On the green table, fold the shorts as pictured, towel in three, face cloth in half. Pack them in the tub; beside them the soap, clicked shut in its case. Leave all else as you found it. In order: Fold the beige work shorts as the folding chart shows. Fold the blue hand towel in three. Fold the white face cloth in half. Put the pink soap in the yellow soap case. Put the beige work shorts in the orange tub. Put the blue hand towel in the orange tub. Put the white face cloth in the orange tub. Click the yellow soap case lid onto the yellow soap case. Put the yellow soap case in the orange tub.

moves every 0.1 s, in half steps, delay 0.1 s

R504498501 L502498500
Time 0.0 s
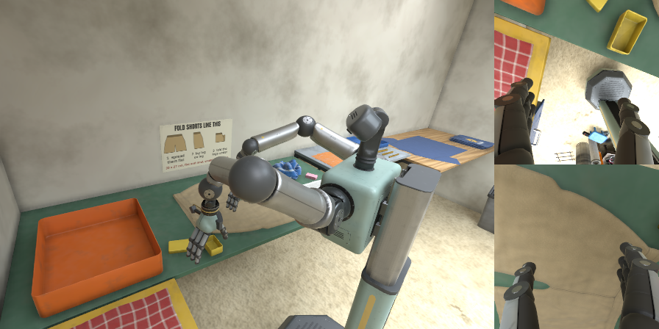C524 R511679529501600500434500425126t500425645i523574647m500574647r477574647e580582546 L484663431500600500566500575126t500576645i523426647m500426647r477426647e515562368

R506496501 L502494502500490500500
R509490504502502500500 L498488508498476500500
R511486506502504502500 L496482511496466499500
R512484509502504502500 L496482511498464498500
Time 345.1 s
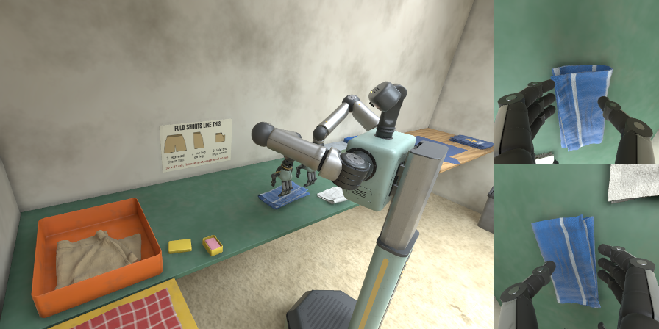C524 R602678597486597518560523423067t500457645i523541647m500542646r477541647e658567624 L561678565486597518440477577067t500543645i523458647m500459647r477458647e529579501

R515518507502496500500r500501500 L521518496502494500500m500499500
R511516504502496502500m500501500 L515514497t500501500i500499500r500499500
R510514502 L511514496500498500500
R506512501500498500500e507522508 L509514498500498500500
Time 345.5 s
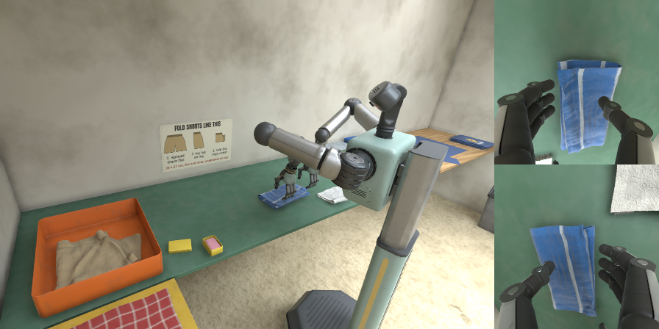C524 R605682599484597518563524426069t500456645i523543647m500542646r477542647e662571626 L566682565484597518437476574068t500544645i523458647m500458647r477458647e532581505

R502510500e506530509 L505512497
R502510498e503526507 L503510497
Re501514504
hold
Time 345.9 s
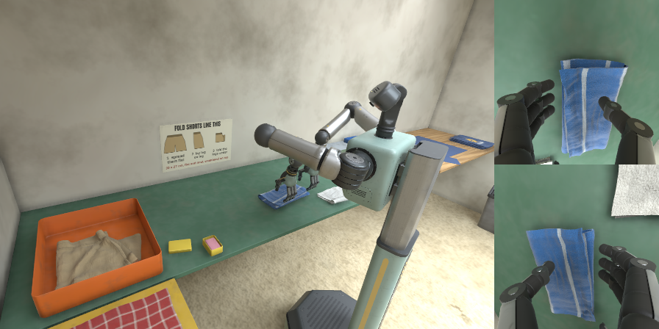C524 R606685600484597518564524427069t500456645i523543647m500542646r477542647e664576628 L567685565484597518436476573069t500544645i523458647m500458647r477458646e532583506

R500498498
hold
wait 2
L498498498
R498498498 L497498497
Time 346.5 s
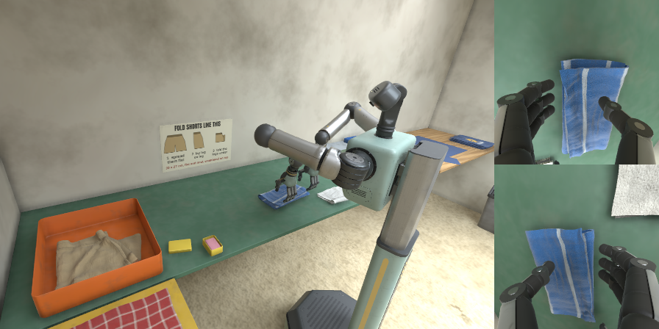C524 R606685600484597518564524427069t500456645i523543647m500542646r477542647e664576628 L567685565484597518436476573069t500544645i523458647m500458647r477458646e532583506

hold
hold
hold
R501502496 L503504497
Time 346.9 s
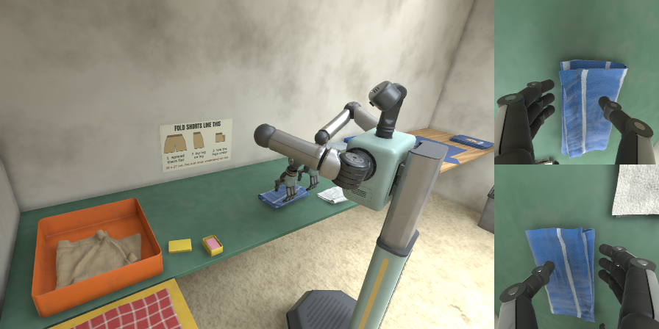C524 R606685600484597518564524427069t500456645i523543647m500542646r477542647e664576628 L566685565484597518436476573069t500544645i523458647m500458647r477458646e532583506

R503508495t500502500i500498500m500498500r500498500 L503510497t500498500i500502500m500502500r500502500
R504516493498500498500t500504500 L503518497498500498500t500496500
R504522493497500497500t500502500i500499500r500499500 L503522497497500497500t500499500i500501500m500501500
R504528493497500497500t500503500i500498500r500498500 L503526495497500497500t500497500i500502500m500502500
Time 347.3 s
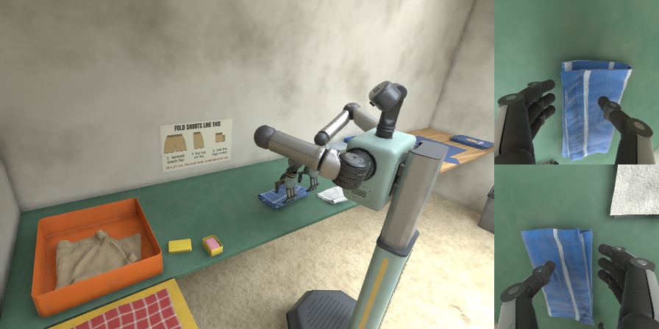C524 R606688599485597517564522426066t500458645i523541647m500541646r477541647e663578628 L567688565485597517436477573066t500542645i523459647m500459647r477459647e532585506

R504530493497500497500t500509499i500495500m500495500r500495500 L503528497497500497500t500491499i500505500m500505500r500505500
R503532495497500497500t500502500i500497500m500497500r500497500 L503530497497500497500t500498500i500503500m500503500r500503500
R503532497498500498500t500505500i500497500m500496500r500497500 L503530497497500497500t500494500i500503500m500503500r500504500
R501530494498500498500t500498500i500499500m500499500r500499500 L501528496t500502500i500501500m500501500r500501500
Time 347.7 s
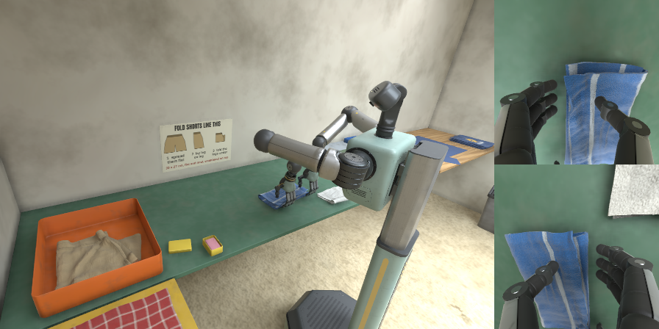C524 R607695598487598514564519426058t500462645i523538647m500538646r477538647e661582629 L567695564487598514436481574058t500538645i523462647m500462647r477462647e532589507

R501526494r500500499 L501524496498500498500i500501500m500501500
R501520496498500500500m500501500r500501500 L500518498i500499500m500499500r500499500
R502514498r500501500 L502512498
L502506498
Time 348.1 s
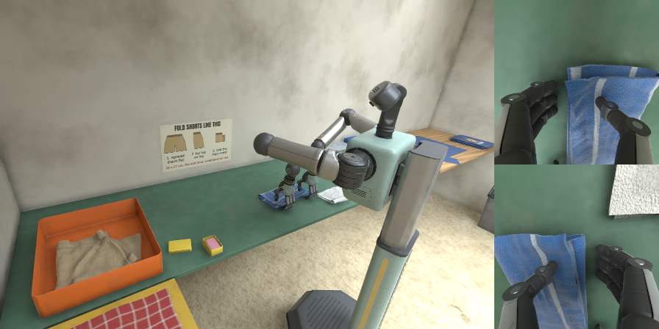C524 R607701597488598513565517426059t500461645i523538646m500537646r477538646e660587629 L567700564488598513435483574059t500539645i523462647m500462647r477463646e532593508

Ri500501500 Lm500499500
R500504500
Li500499500
hold
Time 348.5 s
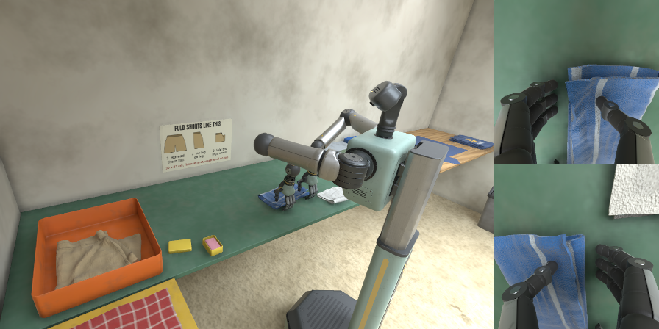C524 R607701597489599513565517426059t500461645i523537646m500537646r477538646e660587629 L567700564489599513435483574059t500539645i523463646m500463646r477463646e532594508

R500504500498500498500 L500504498497500497500
R500504500495500495500t500502501i500499501m500499501r500499501 L500504500495500495500t500498500i500501500m500501500r500500501
R500504502t500503500m500498500r500498500 L500504500497500497500t500497500r500501500
R500504502t500509499i500496500m500496500r500496500e496500499 L498504500t500492499i500504500m500504500r500503500
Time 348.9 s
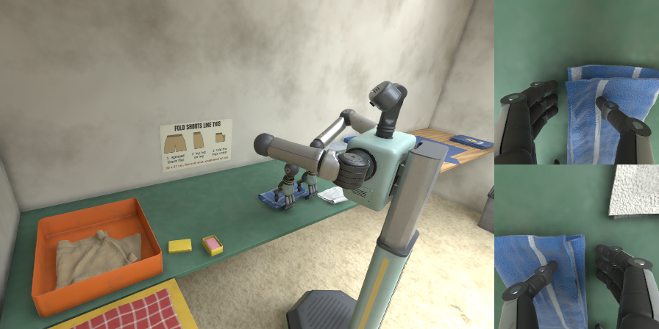C524 R607701597491599510565513425058t500461645i523537646m500537646r477537646e660587629 L567700564491599510435487575058t500539645i523463646m500463646r477463646e532594508

R497504503t500517497i500491499m500491499r500491499e496498499 L498504502t500485497i500508499m500508499r500508499
R497504503t500518496i500489499m500490499r500490499e498500500 L495504503t500483497i500510499m500510499r500510499
R497504503t500519495i500487498m500488498r500488498 L495504503t500479494i500513498m500513498r500513498
R497502503500500500500t500512497i500491499m500491499r500491499 Lt500483496i500511499m500511499r500512499
